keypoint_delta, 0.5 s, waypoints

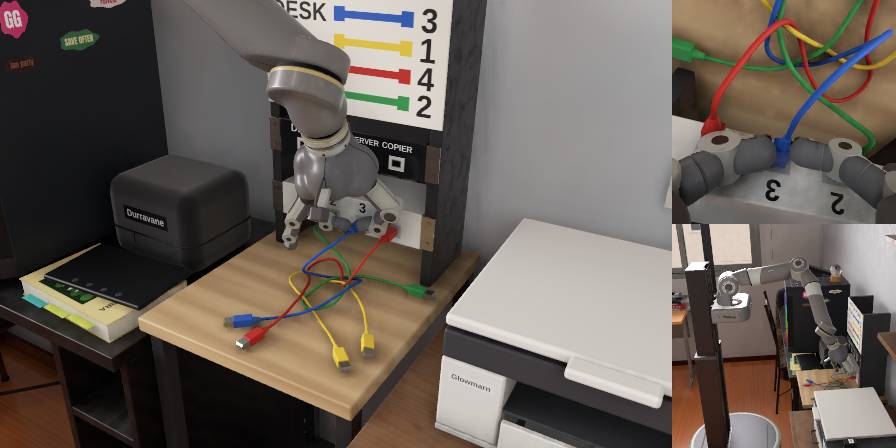R 29 415 842, 22 90 39, -94 9 32, 9, tips 0 -18 158, 30 95 176, 0 14 161, -30 95 177. Camera 495, 0 44 90, 100 0 0

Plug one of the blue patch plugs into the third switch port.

R499500504491501505508499499t500512494i500500499m500479487r500500500
